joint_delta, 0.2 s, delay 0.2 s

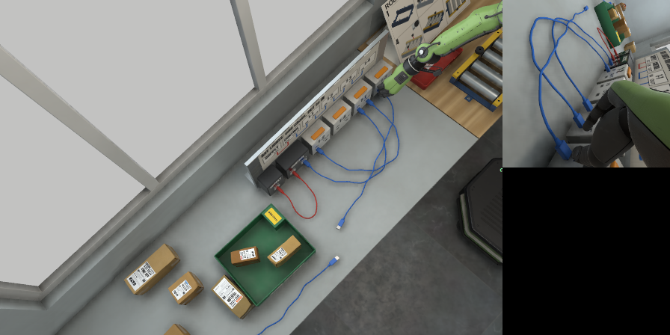R joints -45 74 63 8 52, 274 -712 84, 2 -46 -89, 100 9 -3, 14, tips 15 27 125, 15 68 126, 6 43 74, -10 40 66. Torso joints 808. Base. Camera 1058 -297 1621, -13 -34 -93, -72 68 -15

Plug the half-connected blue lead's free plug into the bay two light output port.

R491531470674422500i500500500m500500500r500500500 B500500500
